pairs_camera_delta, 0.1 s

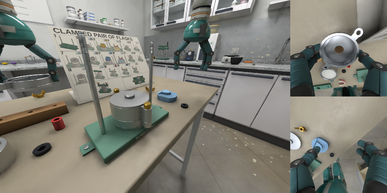R 184 -123 392, -1 91 41, 100 0 1, 95, tips 0 -57 145, 12 56 147, -12 55 147. L -326 -49 274, -1 91 42, 87 -20 45, 86, tips 0 54 146, 12 -49 147, -12 -49 147. Base. Head -32 24. Camera 176, 0 -91 -41

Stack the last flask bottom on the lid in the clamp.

R: position x=+0 y=+0 z=+0 grip=+1 thumb thumb_x=+0 thumb_y=+0 thumb_z=+0 index index_x=+0 index_y=+1 index_z=+0 middle middle_x=+0 middle_y=+0 middle_z=+0 | L: position x=+50 y=-8 z=-21 rotation rx=-0.5 ry=-18.4 rz=-8.9 grip=-15 thumb thumb_x=+0 thumb_y=-30 thumb_z=-3 index index_x=+0 index_y=+25 index_z=-2 middle middle_x=+0 middle_y=+24 middle_z=-2
